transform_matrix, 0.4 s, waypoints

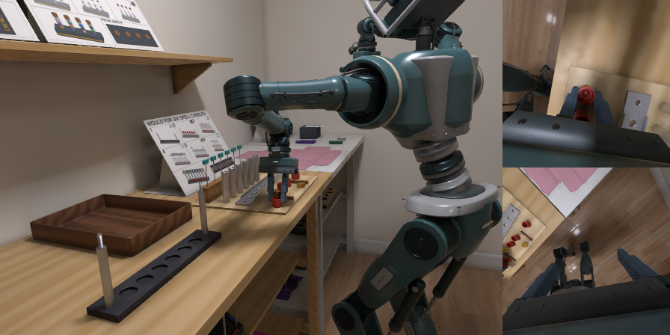R 361 -208 343, 0 0 -100, 0 -100 0, 110. L 278 332 35, -13 23 -96, 87 49 -1, 29. Base. Camera -529 1016 377, 78 -58 -23, -60 -80 -5
right matrix: 1.000 0.000 0.001 0.361 0.000 -1.000 0.001 -0.208 0.001 -0.001 -1.000 0.343; gripper: 0.110
left matrix: -0.471 0.872 -0.134 0.278 0.842 0.489 0.226 0.332 0.263 -0.007 -0.965 0.035; gripper: 0.029
base: 0.000 0.000 0.000

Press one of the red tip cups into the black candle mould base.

left matrix: -0.470 0.872 -0.135 0.265 0.842 0.489 0.226 0.373 0.263 -0.007 -0.965 0.080; gripper: 0.019
